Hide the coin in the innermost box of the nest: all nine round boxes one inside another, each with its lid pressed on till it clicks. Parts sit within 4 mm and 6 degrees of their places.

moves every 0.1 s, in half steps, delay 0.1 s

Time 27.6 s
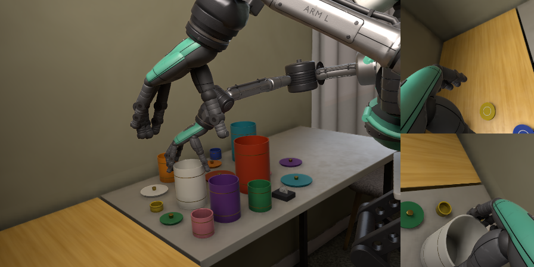C515 R483593500500600500402500518094t516491624i521602625m504596625r488594621l473590609e577539547 L492533383500600500590500457096t515512623i521394624m504394625r487393622l472396602e578526339

R500496500t499508502i500498501m500499500r500501500l499506498
R500490500t500515503i500495501m500497500
R500482500t500519503i500492502m500495500
R501476502m500492501
R503470507i500493502m500489500r500499500l500499500
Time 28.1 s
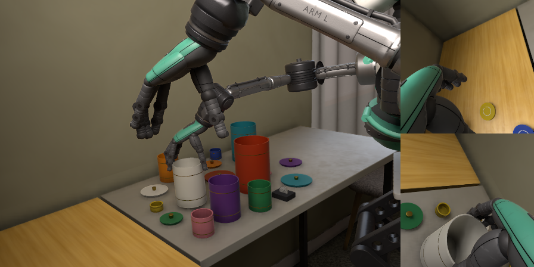C515 R483590500500600500402500518087t516498626i521600626m504598625r488595621l472596607e577538547 L492533383500600500590500457096t515512623i521394624m504394625r487393622l472396602e578526339

R504468515i499491502
R506468534
R509474551i499492502m501490500
R511490561e525490537
R510506559
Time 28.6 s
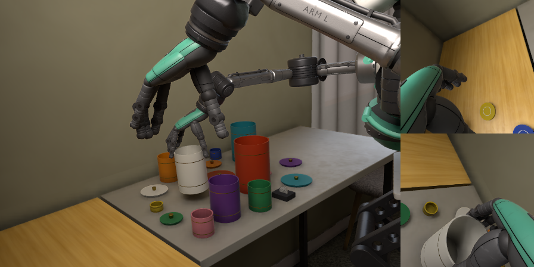C515 R485584510500600500402500518086t516497625i521599626m504597626r488594621l473591608e581535554 L492533383500600500590500457096t515512623i521394624m504394625r487393622l472396602e578526339

R509522553
R508530544
R506532530
R504524514
R502518504
